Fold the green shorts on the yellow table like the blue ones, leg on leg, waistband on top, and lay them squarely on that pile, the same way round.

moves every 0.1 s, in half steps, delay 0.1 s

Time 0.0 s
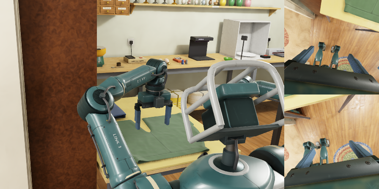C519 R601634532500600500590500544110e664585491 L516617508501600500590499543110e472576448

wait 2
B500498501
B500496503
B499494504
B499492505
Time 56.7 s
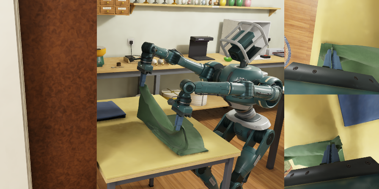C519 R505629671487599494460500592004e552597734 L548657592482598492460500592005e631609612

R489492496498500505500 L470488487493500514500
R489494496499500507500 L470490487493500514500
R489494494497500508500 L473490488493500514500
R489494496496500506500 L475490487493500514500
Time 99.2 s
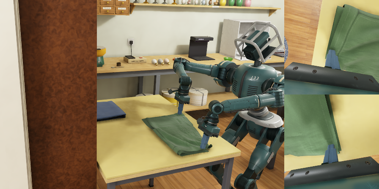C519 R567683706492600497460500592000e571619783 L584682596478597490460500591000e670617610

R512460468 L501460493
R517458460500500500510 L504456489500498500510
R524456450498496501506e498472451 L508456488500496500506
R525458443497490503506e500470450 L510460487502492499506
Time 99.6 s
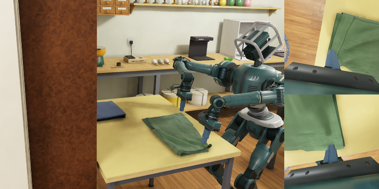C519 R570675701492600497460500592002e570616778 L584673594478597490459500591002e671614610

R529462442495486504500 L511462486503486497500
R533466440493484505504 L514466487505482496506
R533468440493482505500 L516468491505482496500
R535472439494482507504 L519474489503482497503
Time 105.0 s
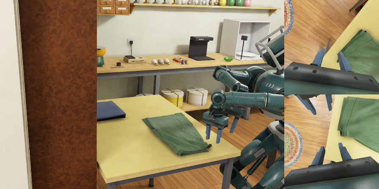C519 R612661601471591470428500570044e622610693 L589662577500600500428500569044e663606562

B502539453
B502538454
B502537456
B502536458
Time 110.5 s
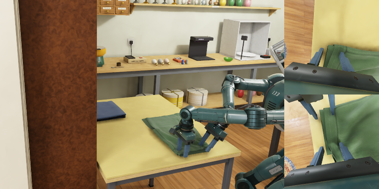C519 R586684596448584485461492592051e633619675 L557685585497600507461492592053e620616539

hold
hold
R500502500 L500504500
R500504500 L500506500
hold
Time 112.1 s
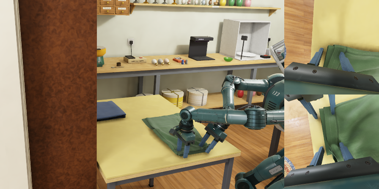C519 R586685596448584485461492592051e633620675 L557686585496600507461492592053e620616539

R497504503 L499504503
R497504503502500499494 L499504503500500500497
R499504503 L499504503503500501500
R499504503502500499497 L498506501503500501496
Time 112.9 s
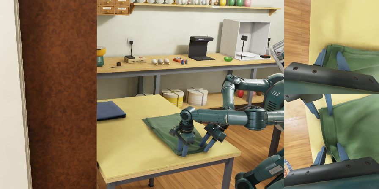C519 R585685597447584488461489591035e633619675 L557686586495599511461488591036e621617538

R498504505503500501500 L498504505503500501500
R497504503503500501497 L499504503503500501496
R497504503 L499504503
R497504503502500499496 L497506503503500501497
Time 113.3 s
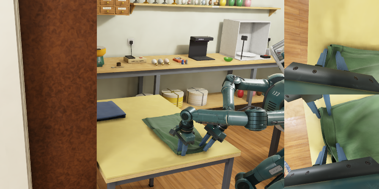C519 R585685598447584489461487591029e633619675 L557686587494599513461485591028e621617538

R498504505503500501500 L497504503
R497504503503500501496 L497504503503500501496
R498504505504500500500 L497504503503500501500
R497504503504500500496 L497506503505500502496
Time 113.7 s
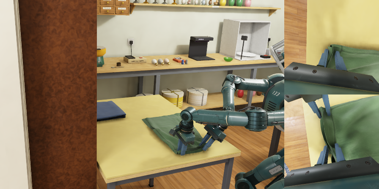C519 R585685599446584491461485591022e633619674 L556686588493599515461483590022e621618537

R497504503505500502500 L497504503505500502500
R498504505505500502490 L497504503505500502490
R497504508503500501491 L496504506503500501490
R495504509502500499494 L497506508500500500494
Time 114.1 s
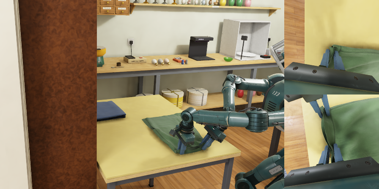C519 R584685600445583493461481590012e633618673 L556685589492598519461479590012e621618536

R495504509499500498494 L498506505499502498494e495494509
R498504505499500498494 L498508501
R499506503501500497495 L497508499500500500500
hold
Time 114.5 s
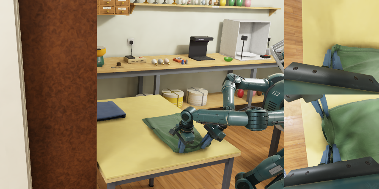C519 R584685601445583493461481590009e633618674 L556685590492598519462479590007e621617537

hold
R499504503 L499504498497500499500
R499498503 L499500498
R497490503497500499500 L497492499497500499500
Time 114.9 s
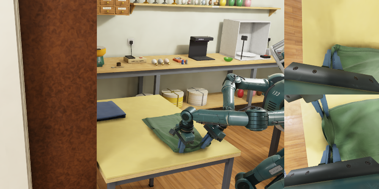C519 R584685601445583494461481590009e633617674 L556685590492598519461479590007e621617537

R497484503 L497484499495500498500
R498476505497500497500 L498474501495500498500
R498468505497500497500 L497468503495500498500
R497464508496500500500 L498466505495500498500
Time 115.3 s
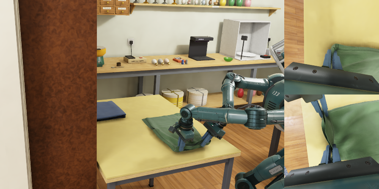C519 R584681601446584492461483590008e633616676 L555682590493598517461482590007e620616538

R499466507495500498500 L499468507495500498500
R497468508492500497500 L498468505490500498500
R496470506489500496500 L496468506488500497500
R497472508487500495500 L496470506486500497500
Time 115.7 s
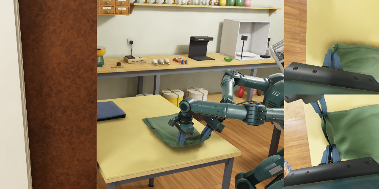C519 R583674603447584489461488591008e633612680 L555675591495599512461487591007e619612541

R495470509486500493500 L495470509483500496500
R496470511486500493500 L495470509483500496500
R497472512486500493500 L494472511483500496500
R495472513484500494500 L494472511483500496500
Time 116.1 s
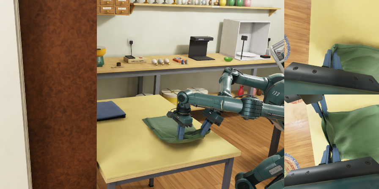C519 R582668605451585480460498592008e632611687 L554668593497600501461498592007e617608548

R495472513484500494500 L493472514483500496500
R495476513487500495500 L493476514486500497500
R496482511489500496500 L494482511488500498500
R497488508492500497500 L495486509491500500500
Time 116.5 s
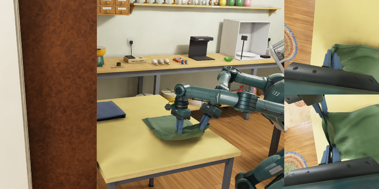C519 R581662608454584472461509591007e632611694 L553663596500599490461510591007e614605557

R498492505495500498500 L496490506
R499494503 L499496503497500499500
R500498500499500498500
hold
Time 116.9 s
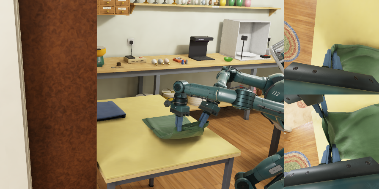C519 R580660609456584468461514591007e632611697 L552660597500599485461514591007e613604561

hold
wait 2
B502497500
B505492500
B510486500
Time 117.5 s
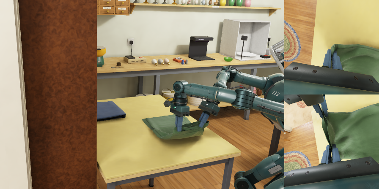C519 R580660609456584468461514591007e632611697 L552661597501599485461514591007e613605562

B514480500
B518475500
B520470500
B522467500
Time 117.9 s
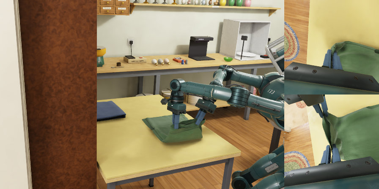C519 R576660618456584468461514591007e628611706 L549661606501599485461514591007e609605570

B524465500
B525464501
B525464501
B523466500
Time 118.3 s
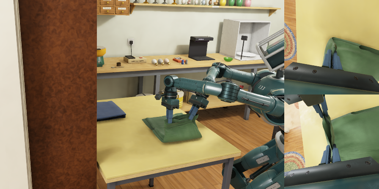C519 R570660634456584468461514591007e621611722 L542661622501599485461514591007e603605587

B521469500
B519473500
B516478500
B512483500
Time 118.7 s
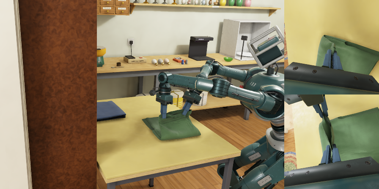C519 R563660649456584468461514591007e615611737 L535661637501599485461514591007e596605602

B507489500
hold
hold
hold
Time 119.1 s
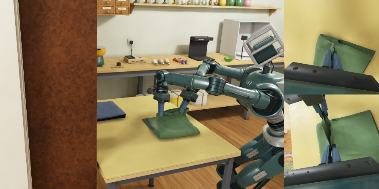C519 R561660655456584468461514591007e612611743 L533661643501599485461514591007e594605608

B500499500
hold
B502497500
B505493500
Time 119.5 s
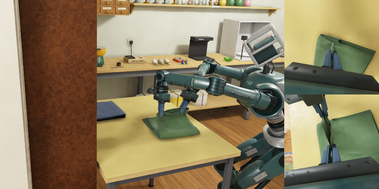C519 R561660655456584468461514591007e613611743 L533661643501599485461514591007e594605607

B510486500
B514479500
B518474500
B521470500
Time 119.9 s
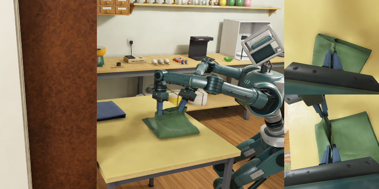C519 R558660660456584468461514591007e610611748 L530661649501599485461514591007e591605613

B523467500
B524465501
B524464501
B523466500
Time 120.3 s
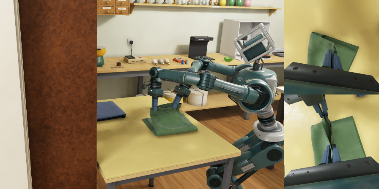C519 R552660676456584468461514591007e603611764 L524661664501599485461514591007e585605628

B521468500
B518472500
B515477500
B511484500
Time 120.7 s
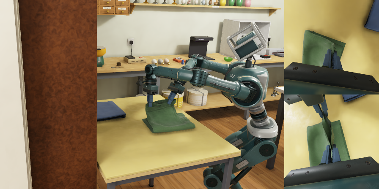C519 R546660691456584468461514591007e597611779 L518661679501599485460514591007e579605644

B507490500
hold
hold
hold
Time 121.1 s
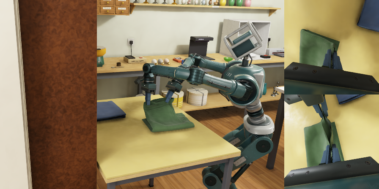C519 R543660697456584468461514591007e595611784 L515661685501599485460514591007e576605649

hold
hold
hold
hold
R499504503 L499504503
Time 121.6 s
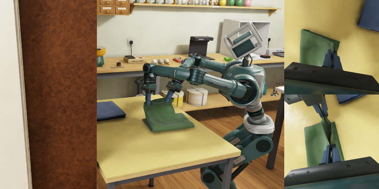C519 R543660696456584468461514591007e595611784 L515661684501599485461514591007e577605649

R498508505497500499500 L498508505497500499500
R497516508495500498500 L497514508495500498500
R496520511492500497500 L496520511492500497500
R496526511491500495500 L496526511490500498500
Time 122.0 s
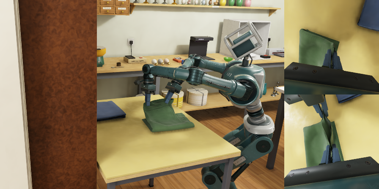C519 R543663697457584466461516590007e595613785 L515663686502599483461516590007e576605651

R495528513491500495500 L495528513489502496500
R495528513489500496500 L493528514489502496500
R493528514489500496500 L493526514489500496500
R495528513489500496500 L495526513489500496500
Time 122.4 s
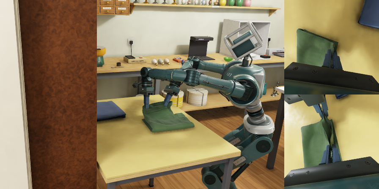C519 R542668700460582460461524589007e594618790 L514669688505597476462524589006e574609658

R495526513489500496500 L495526513491500495500
R495526513489500496500 L495528513492500497500
R494524511489500496500 L494526511490500498500
R494524511491500495500 L492524512489500496500
